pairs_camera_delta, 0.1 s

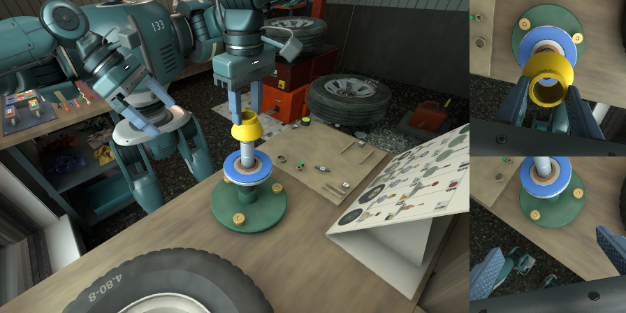R -159 -91 476, 59 62 52, -5 67 -74, 110. L 24 -89 451, 6 75 66, -74 48 -48, 44. Base. Camera 526, -6 -75 -66

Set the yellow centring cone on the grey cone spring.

R: position x=+0 y=+0 z=+0 | L: position x=+1 y=+13 z=+13 rotation rx=+0.2 ry=+0.0 rz=+0.7 grip=-6 | base forward=+0 left=+0 turn_left=+0.0
